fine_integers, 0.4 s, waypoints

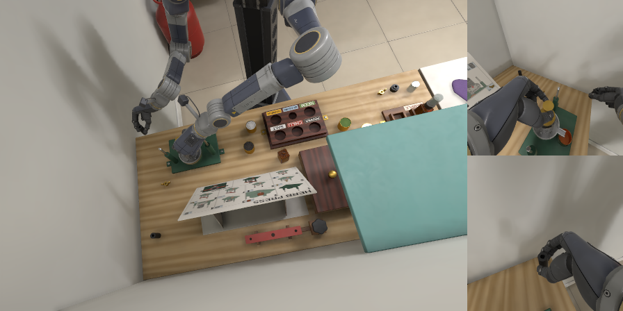R 531 -296 121, 69 -8 -72, -11 -99 0, 14, tips 15 30 124, 24 57 125, 7 60 125, -10 43 56, -22 42 51. L 556 -70 210, -15 -59 -79, -97 26 -1, 11, tips 15 -28 124, 16 -62 126, 6 -44 63, -10 -43 56, -22 -42 51. Base. Camera 755 345 999, -24 -24 -94, -33 93 -16
53070,-29647,12091,28697,-1640,11677,1352,1512,3005,12411,2381,5742,12501,656,5972,12543,-1022,4306,5600,-2199,4186,5096,55640,-7000,21007,15628,-20412,5401,1061,1541,-2780,12425,1584,-6235,12553,623,-4446,6304,-1042,-4284,5571,-2203,-4223,5055,0,0,0

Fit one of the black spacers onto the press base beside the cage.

53067,-29646,12100,28689,-1632,11676,0,1623,4475,11996,2287,5145,12300,523,5086,12156,-1072,4256,5565,-2158,4182,5091,55639,-7025,19578,15664,-20434,5341,0,1786,-4967,11732,1940,-4076,11680,620,-4452,6303,-1063,-4297,5570,-2162,-4225,5047,-2,0,-1
